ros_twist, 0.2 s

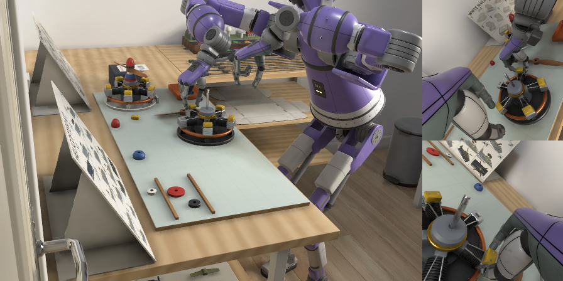R 505 -130 86, 0 1 -100, 100 -1 0, 15, tips 15 26 124, 15 67 125, 6 46 63, -10 43 56. L 462 71 214, 0 0 -100, -65 76 0, 18, tips 15 -25 125, 15 -70 126, 6 -44 74, -10 -40 66. Base. Camera 1420 1081 675, -58 -70 -43, -79 62 6

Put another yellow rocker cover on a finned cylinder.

right_twist: {linear: {x: -0.005, y: 0.001, z: 0.035}, angular: {x: 0.00, y: 0.00, z: 0.00}}
right_gripper: {position: 0.019}
right_thumb: {thumb_x: 0.000, thumb_y: -0.007, thumb_z: 0.000}
right_index: {index_x: 0.000, index_y: 0.013, index_z: 0.000}
right_middle: {middle_x: 0.000, middle_y: 0.000, middle_z: 0.000}
right_ring: {ring_x: 0.000, ring_y: 0.000, ring_z: 0.000}
left_twist: {linear: {x: 0.000, y: 0.000, z: 0.000}, angular: {x: 0.00, y: 0.00, z: 0.00}}
left_gripper: {position: 0.017}
left_thumb: {thumb_x: 0.000, thumb_y: 0.000, thumb_z: 0.000}
left_index: {index_x: 0.000, index_y: 0.000, index_z: 0.000}
left_middle: {middle_x: 0.000, middle_y: 0.000, middle_z: 0.000}
left_ring: {ring_x: 0.000, ring_y: 0.000, ring_z: 0.000}
cmd_vel: {linear: {x: 0.000, y: 0.000}, angular: {z: 0.00}}
